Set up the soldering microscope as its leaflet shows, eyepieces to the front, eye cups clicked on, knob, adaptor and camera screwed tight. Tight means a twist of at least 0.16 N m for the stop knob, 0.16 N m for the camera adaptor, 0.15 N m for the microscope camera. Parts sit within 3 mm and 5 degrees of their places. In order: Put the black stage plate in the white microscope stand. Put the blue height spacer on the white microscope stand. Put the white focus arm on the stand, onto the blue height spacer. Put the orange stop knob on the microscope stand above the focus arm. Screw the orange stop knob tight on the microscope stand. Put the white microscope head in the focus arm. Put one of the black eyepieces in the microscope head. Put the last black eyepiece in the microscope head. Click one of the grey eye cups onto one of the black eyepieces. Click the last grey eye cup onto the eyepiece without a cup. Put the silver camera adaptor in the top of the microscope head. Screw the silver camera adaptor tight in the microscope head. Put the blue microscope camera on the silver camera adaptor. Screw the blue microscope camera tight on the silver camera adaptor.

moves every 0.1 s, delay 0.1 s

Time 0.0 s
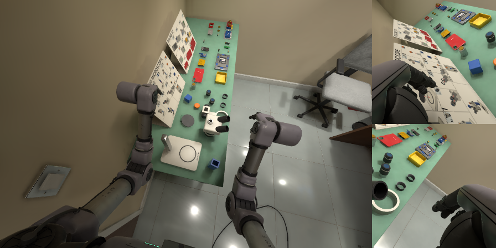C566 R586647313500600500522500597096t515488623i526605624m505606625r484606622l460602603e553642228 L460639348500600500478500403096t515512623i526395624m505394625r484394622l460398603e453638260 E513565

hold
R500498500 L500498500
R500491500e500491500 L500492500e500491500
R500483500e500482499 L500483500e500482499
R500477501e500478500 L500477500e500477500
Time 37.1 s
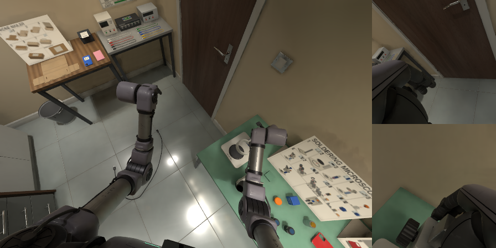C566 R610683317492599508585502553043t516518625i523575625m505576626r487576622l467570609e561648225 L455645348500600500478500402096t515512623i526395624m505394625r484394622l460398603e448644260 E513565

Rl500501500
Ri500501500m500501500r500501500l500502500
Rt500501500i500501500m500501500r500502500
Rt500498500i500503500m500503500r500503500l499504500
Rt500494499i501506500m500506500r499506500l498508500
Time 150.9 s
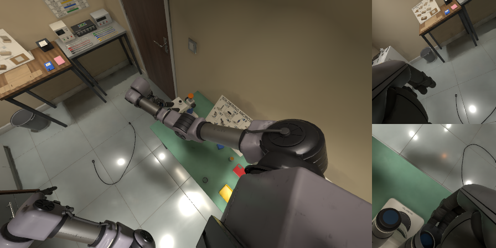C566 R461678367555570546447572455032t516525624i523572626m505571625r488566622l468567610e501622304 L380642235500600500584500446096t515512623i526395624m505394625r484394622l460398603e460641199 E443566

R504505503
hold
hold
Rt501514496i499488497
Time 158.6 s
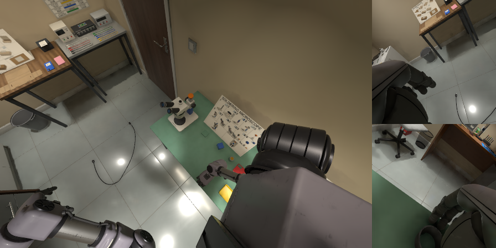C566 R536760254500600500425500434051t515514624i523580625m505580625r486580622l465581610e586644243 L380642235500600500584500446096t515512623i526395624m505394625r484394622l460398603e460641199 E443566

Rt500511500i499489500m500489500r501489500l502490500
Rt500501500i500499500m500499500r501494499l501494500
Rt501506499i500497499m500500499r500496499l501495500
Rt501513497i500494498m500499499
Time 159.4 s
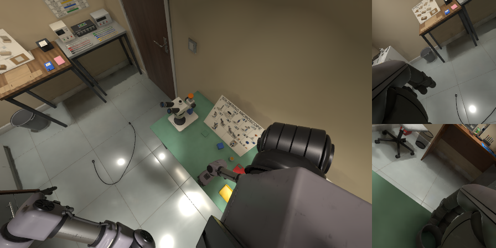C566 R536757255500600500425500434032t515525624i523572625m505571625r487567621l468568610e588643241 L380642235500600500584500446096t515512623i526395624m505394625r484394622l460398603e460641199 E443566

R485467518501498498500
R477467529502498497500
R473468535502498496500
R471470538503498495500
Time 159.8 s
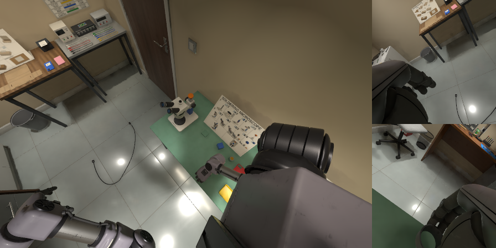C566 R529741264503600502427504432031t515525624i523571625m505570625r488566621l468566610e588641242 L380641235500600500584500446096t515512623i526395624m505394625r484394622l460398603e460639199 E443566

R470471539504499495500
R470472538504499494500
R470471538504499493500
R469471537505500493500
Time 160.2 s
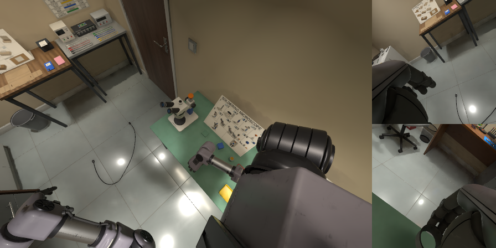C566 R517730281511599507429513431031t515524624i523571625m505570625r488566621l468566610e579648248 L380642235500600500584500446096t515512623i526395624m505394625r484394622l460398603e460641199 E443566

R469470537505500493500
R469470536505500492500
R469470536506501492500
R469469534507501492500
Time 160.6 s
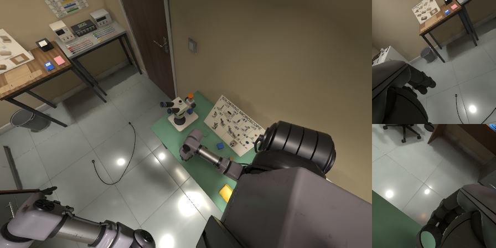C566 R503715297522596515431526432031t515524624i523571625m505570625r488566621l468566610e563650257 L380641235500600500584500446096t515512623i526395624m505394625r484394622l460398603e460639199 E443566

R470469533507501492500
R469467534508501492500
R469467534508501492500
R470468533508501493500
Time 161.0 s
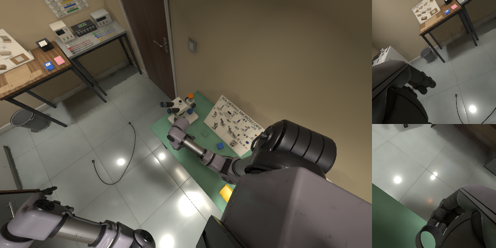C566 R491703312533591525434541437031t515524624i523571625m505570625r488566621l468566610e544652265 L380642235500600500584500446096t515512623i526395624m505394625r484394622l460398603e460641199 E443566

R470468534508501493500
R471469534508501492500
R471469536509501492500
R472470537509501493500
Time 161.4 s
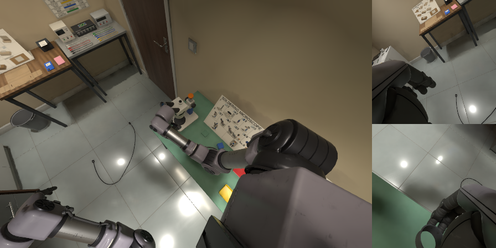C566 R479689328544583534438556444031t515524624i523571625m505570625r488566621l468566610e525647276 L380642235500600500584500446096t515512623i526395624m505394625r484394622l460398603e460641199 E443566

R474472539509501493500
R479476538508500494500
R484481534506500495500
R493490528505500496500
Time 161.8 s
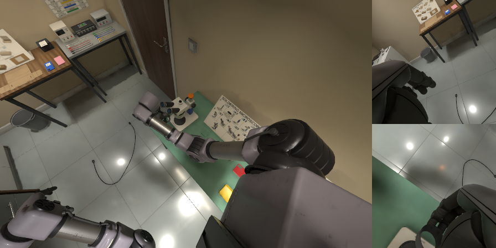C566 R469677345552574543444568452031t515524624i523571625m505570625r488566621l468566610e511638288 L380642235500600500584500446096t515512623i526395624m505394625r484394622l460398603e460641199 E443566

R502502523
R506507514
R504504507501500500500
hold
